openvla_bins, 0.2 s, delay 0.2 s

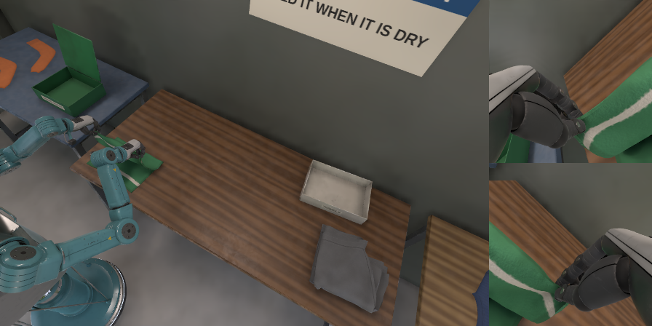R -476 -36 1195, 2 38 92, 48 -81 33, 0, tips 15 39 124, 21 50 126, 4 49 125. L -698 -144 1245, 2 39 92, -47 82 -33, 0, tips 18 -44 122, 21 -58 126, 3 -51 123. Base. Camera 1166, 10 -57 -81

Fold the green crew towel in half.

128 128 128 128 128 128 0 128 128 128 128 128 128 128 128 128 128 128 128 128 128 128 0 128 128 128 128 128 128 128 128 128 128 128 128
